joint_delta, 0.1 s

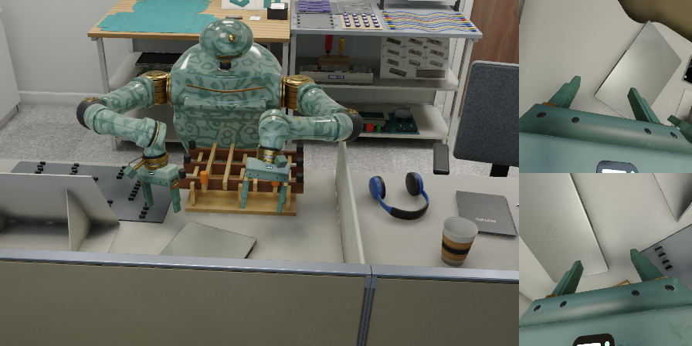R joints 117 29 -87 84 -121 107 47, 641 -126 116, 12 10 -99, -43 -89 -14, 85. L joints 114 32 -76 86 109 -103 93, 694 150 163, 41 -12 -91, 10 -98 17, 85. Torso joints 126. Base. Camera 1905 208 1007, -85 -5 -52, -6 100 1

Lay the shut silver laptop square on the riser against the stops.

R481465497416536450316500 L479425516383410564437500 B500500500
